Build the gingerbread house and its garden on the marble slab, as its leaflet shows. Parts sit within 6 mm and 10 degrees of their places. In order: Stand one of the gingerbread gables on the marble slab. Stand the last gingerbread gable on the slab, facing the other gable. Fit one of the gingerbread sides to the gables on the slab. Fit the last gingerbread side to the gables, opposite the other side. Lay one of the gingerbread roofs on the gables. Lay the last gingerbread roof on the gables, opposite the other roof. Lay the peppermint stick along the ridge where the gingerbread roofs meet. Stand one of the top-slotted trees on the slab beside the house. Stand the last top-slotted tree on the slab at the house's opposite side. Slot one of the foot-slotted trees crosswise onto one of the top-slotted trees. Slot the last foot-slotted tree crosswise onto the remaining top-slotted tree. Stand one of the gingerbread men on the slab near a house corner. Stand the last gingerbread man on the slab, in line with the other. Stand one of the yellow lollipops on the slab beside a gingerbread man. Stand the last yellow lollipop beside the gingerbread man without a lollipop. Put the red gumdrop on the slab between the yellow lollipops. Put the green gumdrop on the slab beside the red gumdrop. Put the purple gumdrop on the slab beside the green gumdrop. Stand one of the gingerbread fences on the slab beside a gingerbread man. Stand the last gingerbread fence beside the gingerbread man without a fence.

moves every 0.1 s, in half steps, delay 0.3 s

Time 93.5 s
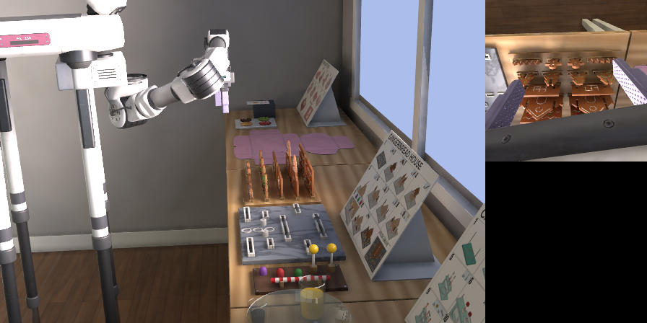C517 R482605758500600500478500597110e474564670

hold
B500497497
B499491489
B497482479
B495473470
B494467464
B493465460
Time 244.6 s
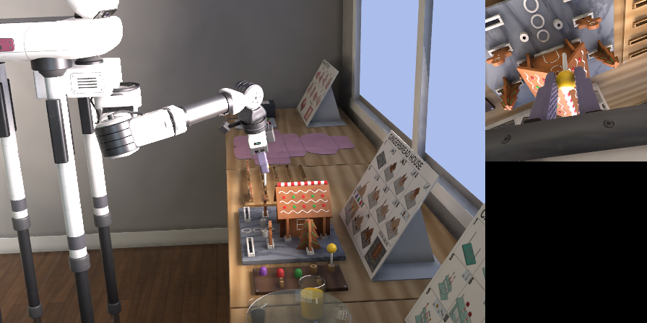C517 R514628658517595525499474597022e428583596

R500574500
R500550500500500500500
R500526498
hold
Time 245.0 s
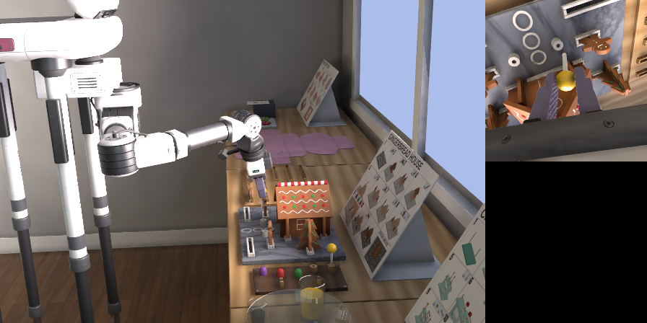C517 R512649662517595528497472596022e427594595

hold
R500500500
hold
R502508502500500502500
R502514504
R502512504500498502500
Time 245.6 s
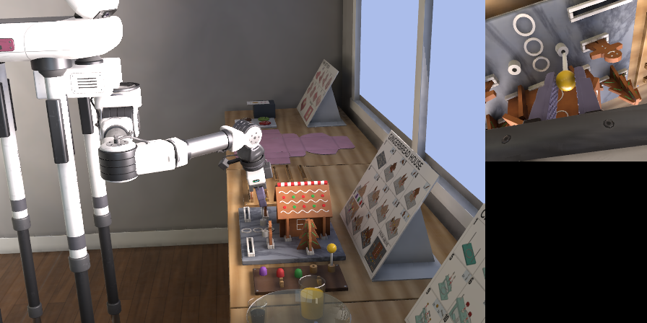C517 R512654662517595528497472596022e427598595

R502506500
R502504498
R500502498498502500500
R498502504486500500500
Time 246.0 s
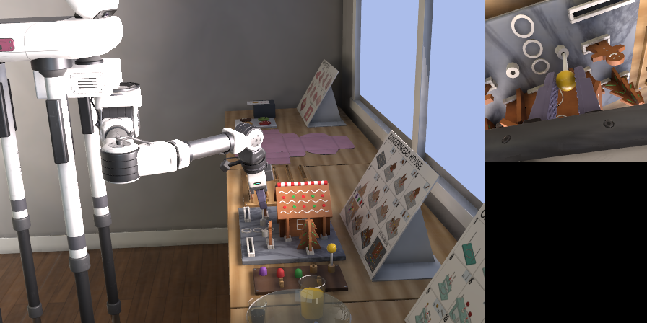C517 R513656662515595528497472596022e428599595

R499502512470500499500
R500506516464500500500
R500510516466500500500
R499514512478500498500
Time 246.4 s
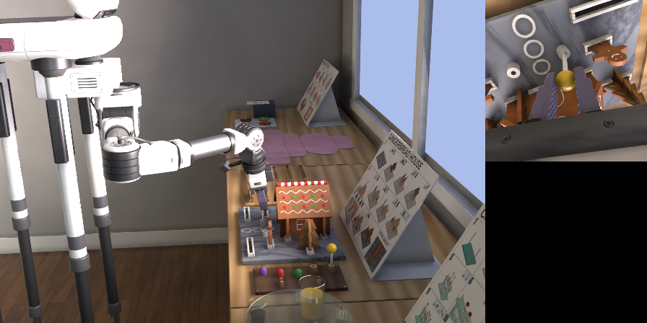C517 R513657662515596524497476597022e430597595

R500514504
R500510500
hold
hold
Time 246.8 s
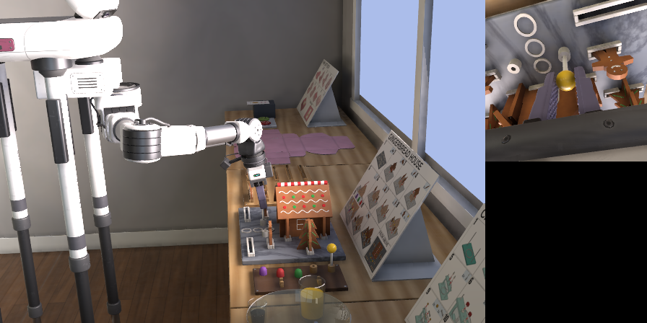C517 R513659665516599501497499600022e442588599

R500500502500500500510
R500500502500500500504
hold
hold
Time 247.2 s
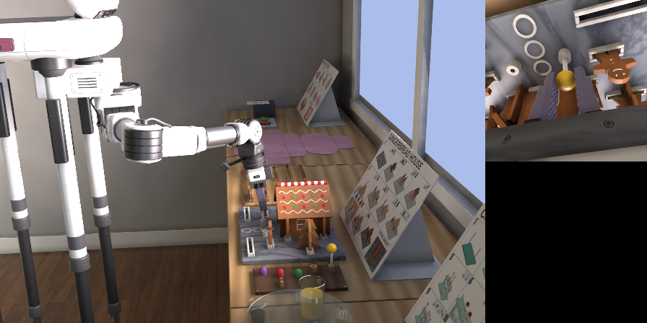C517 R513660665516599501497500600022e442588599

hold
hold
R500500500500500500508
hold
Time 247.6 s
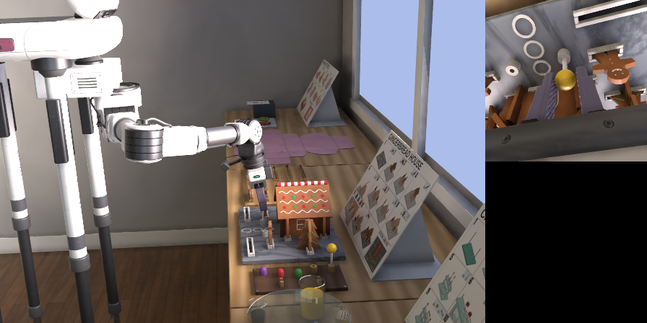C517 R513660666516599501497500600026e442588599

hold
hold
hold
hold
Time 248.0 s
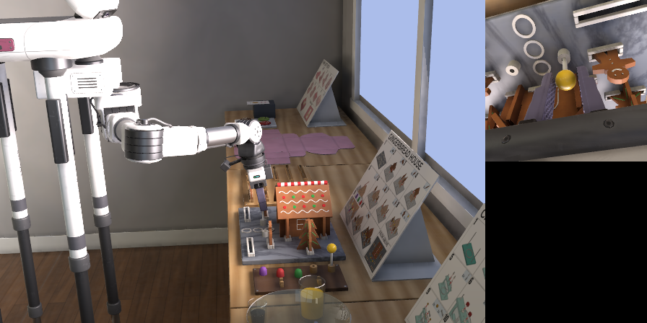C517 R513660666516599501497500600033e442588599

R500490500
R500472500
R500448498
R500424496
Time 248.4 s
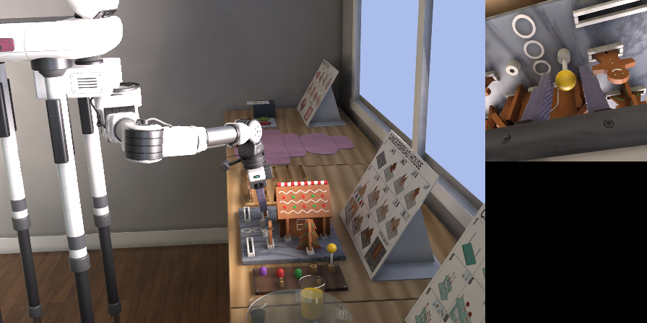C517 R513660666516599501497500600034e442588599

R506410485
R517408470500504502500
R529428449500508502503
R540456427500510500500
